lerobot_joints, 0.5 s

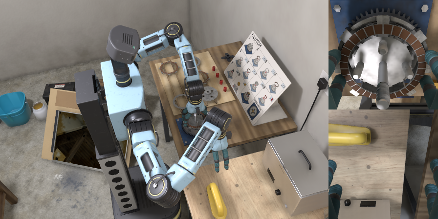R joints -6 93 33 123 -72 110 128, 340 -360 252, 0 0 -100, 0 100 0, 112, tips 19 -66 131, 19 66 131, -19 66 131, -19 -66 131. L joints 105 9 -107 106 -79 72 93, 353 -41 85, 0 0 -100, 100 -1 0, 102, tips 19 59 132, 19 -59 132, -19 -59 132, -19 59 132. Torso joints 702. Base. Camera 70 -996 1335, 9 64 -76, 97 -23 -8
{"right_j1.pos": -5.8, "right_j2.pos": 93.3, "right_j3.pos": 32.9, "right_j4.pos": 122.9, "right_j5.pos": -71.7, "right_j6.pos": 110.3, "right_j7.pos": 127.5, "right_grip.pos": 100, "right_thumb_x.pos": 18.6, "right_thumb_y.pos": -65.9, "right_thumb_z.pos": 131.1, "right_index_x.pos": 18.6, "right_index_y.pos": 65.8, "right_index_z.pos": 131.2, "right_middle_x.pos": -18.6, "right_middle_y.pos": 65.8, "right_middle_z.pos": 131.2, "right_ring_x.pos": -18.6, "right_ring_y.pos": -65.8, "right_ring_z.pos": 131.2, "left_j1.pos": 105.1, "left_j2.pos": 9.2, "left_j3.pos": -107.0, "left_j4.pos": 106.2, "left_j5.pos": -79.4, "left_j6.pos": 72.2, "left_j7.pos": 92.8, "left_grip.pos": 91, "left_thumb_x.pos": 18.7, "left_thumb_y.pos": 58.5, "left_thumb_z.pos": 131.5, "left_index_x.pos": 18.6, "left_index_y.pos": -59.3, "left_index_z.pos": 131.7, "left_middle_x.pos": -18.6, "left_middle_y.pos": -58.8, "left_middle_z.pos": 131.8, "left_ring_x.pos": -18.6, "left_ring_y.pos": 58.6, "left_ring_z.pos": 131.9, "t1.pos": 701.8, "forward.pos": 0.0, "left.pos": 0.0, "turn_left.pos": 0.0}

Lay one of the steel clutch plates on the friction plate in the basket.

{"right_j1.pos": -5.8, "right_j2.pos": 93.3, "right_j3.pos": 32.9, "right_j4.pos": 123.0, "right_j5.pos": -71.7, "right_j6.pos": 110.3, "right_j7.pos": 127.5, "right_grip.pos": 100, "right_thumb_x.pos": 18.6, "right_thumb_y.pos": -65.8, "right_thumb_z.pos": 131.2, "right_index_x.pos": 18.6, "right_index_y.pos": 65.7, "right_index_z.pos": 131.2, "right_middle_x.pos": -18.6, "right_middle_y.pos": 65.7, "right_middle_z.pos": 131.2, "right_ring_x.pos": -18.6, "right_ring_y.pos": -65.7, "right_ring_z.pos": 131.2, "left_j1.pos": 105.1, "left_j2.pos": 9.2, "left_j3.pos": -107.0, "left_j4.pos": 106.3, "left_j5.pos": -79.4, "left_j6.pos": 72.2, "left_j7.pos": 92.8, "left_grip.pos": 100, "left_thumb_x.pos": 18.7, "left_thumb_y.pos": 65.9, "left_thumb_z.pos": 131.4, "left_index_x.pos": 18.6, "left_index_y.pos": -65.4, "left_index_z.pos": 131.5, "left_middle_x.pos": -18.6, "left_middle_y.pos": -64.8, "left_middle_z.pos": 131.7, "left_ring_x.pos": -18.6, "left_ring_y.pos": 65.4, "left_ring_z.pos": 131.8, "t1.pos": 701.8, "forward.pos": 0.1, "left.pos": 0.0, "turn_left.pos": 0.0}
